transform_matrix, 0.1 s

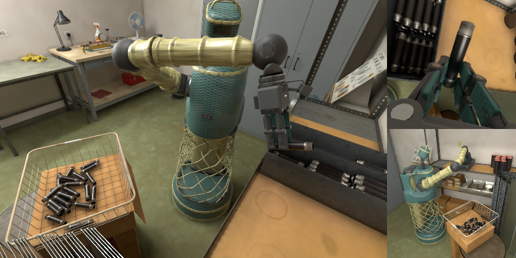R 697 277 1276, 35 34 -87, 88 -44 18, 21. Base. Camera 1150 142 1587, -79 -18 -58, -26 96 6
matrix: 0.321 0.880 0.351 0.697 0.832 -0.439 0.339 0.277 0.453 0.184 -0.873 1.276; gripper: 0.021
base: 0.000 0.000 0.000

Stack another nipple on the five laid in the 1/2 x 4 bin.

matrix: 0.325 0.881 0.343 0.694 0.843 -0.434 0.318 0.278 0.429 0.185 -0.884 1.274; gripper: 0.000
